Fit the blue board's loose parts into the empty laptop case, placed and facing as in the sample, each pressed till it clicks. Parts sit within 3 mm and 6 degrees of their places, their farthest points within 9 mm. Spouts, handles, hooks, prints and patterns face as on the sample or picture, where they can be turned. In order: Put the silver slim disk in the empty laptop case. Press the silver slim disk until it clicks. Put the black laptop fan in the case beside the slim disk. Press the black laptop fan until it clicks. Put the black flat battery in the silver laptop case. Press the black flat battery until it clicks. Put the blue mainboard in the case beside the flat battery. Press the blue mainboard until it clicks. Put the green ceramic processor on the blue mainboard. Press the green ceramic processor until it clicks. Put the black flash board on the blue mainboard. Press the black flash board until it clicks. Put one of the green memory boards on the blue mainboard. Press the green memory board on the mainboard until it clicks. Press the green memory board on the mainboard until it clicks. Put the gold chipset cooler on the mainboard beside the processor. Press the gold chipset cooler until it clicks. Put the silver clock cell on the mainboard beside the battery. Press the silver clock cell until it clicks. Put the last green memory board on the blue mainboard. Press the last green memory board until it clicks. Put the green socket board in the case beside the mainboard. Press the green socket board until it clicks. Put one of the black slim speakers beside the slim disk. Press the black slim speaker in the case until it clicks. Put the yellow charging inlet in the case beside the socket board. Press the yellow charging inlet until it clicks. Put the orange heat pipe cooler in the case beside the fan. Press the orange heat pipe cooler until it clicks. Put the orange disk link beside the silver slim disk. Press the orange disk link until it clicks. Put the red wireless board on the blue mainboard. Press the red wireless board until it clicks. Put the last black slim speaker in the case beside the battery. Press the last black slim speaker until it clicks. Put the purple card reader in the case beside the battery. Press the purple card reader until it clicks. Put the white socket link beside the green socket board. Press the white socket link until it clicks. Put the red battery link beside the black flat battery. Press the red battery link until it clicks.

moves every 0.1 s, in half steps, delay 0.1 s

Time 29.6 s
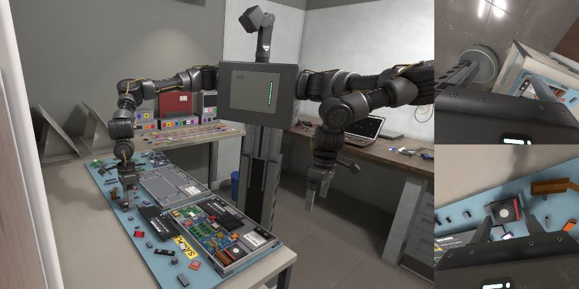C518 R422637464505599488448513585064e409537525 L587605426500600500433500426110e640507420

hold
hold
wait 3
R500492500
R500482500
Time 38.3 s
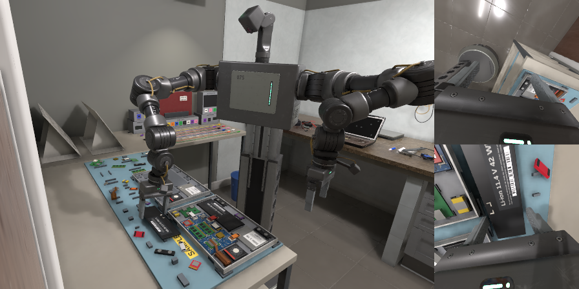C518 R450637446487599491423484438080e434531493 L587605426500600500433500426110e640507420

hold
hold
hold
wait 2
R500492500
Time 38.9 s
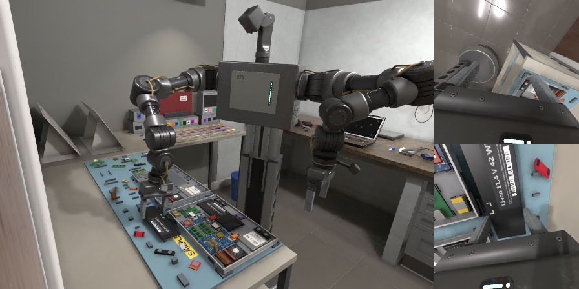C518 R449637446487599492423484438069e434531493 L587605426500600500433500426110e640507420

R500480500
R501462503498502499500
R501454507498508499500
R503460520497524497500
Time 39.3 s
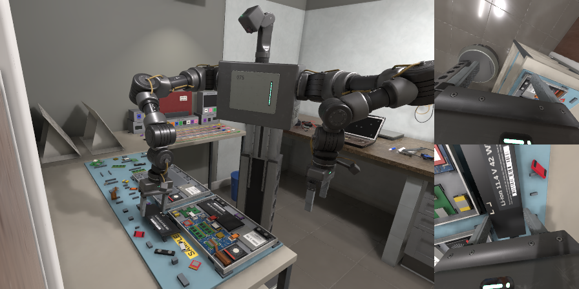C518 R450633446487599491423484438069e433529494 L587605426500600500433500426110e640507420

R506478535496542494500
R507492548495558491500
R508498555493568491500
R508498559493572491500
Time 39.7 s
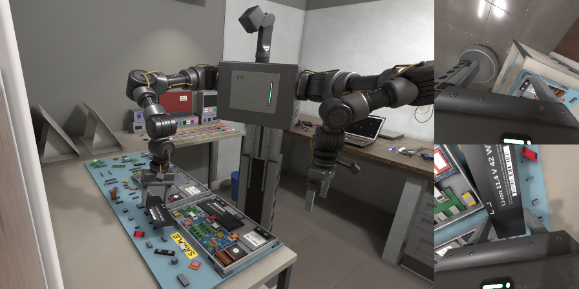C518 R450628452488599492409485460069e428527498 L587605426500600500433500426110e640507420

R508498559495574491500e470512533
R508500559495574491500e472510532
R511500558495574491500e475512531
R508500559494574493500e473516535
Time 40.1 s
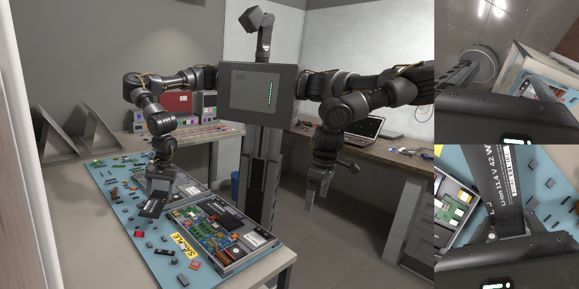C518 R452628463490599493401491510069e422529505 L587605426500600500433500426110e640507420

R508498559496576494500e477514532
R508500559497576492500e479512530
R509500558497574492500
R509498558496574494500e481500527
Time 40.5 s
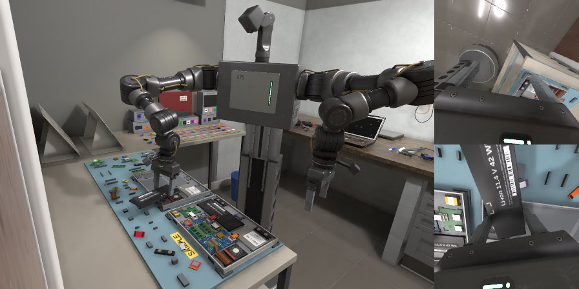C518 R454628475492600495419496559069e417532511 L587605426500600500433500426110e640507420

R509498558496574494500e482490523
R508500559498574495500e485492520
R510500560499574493500
R508498559498574495500
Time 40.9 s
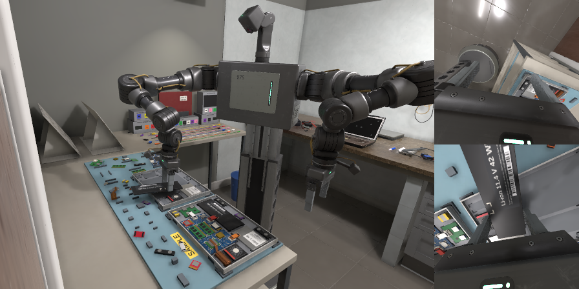C518 R456628487494600496459501591069e413532517 L587605426500600500433500426110e640507420

R508498559498576495500
R508500559500574496500
R508500559500574496500
R509498558501574496500e488506523
